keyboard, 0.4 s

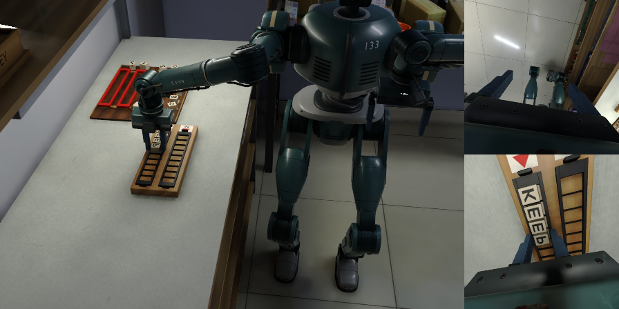R -235 923 1216, -1 100 -1, 99 1 -13, 36. L 378 721 1015, 0 100 0, -98 0 19, 110. Base. Camera 1790, -1 62 79, 100 1 0

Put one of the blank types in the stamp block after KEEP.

R> r30
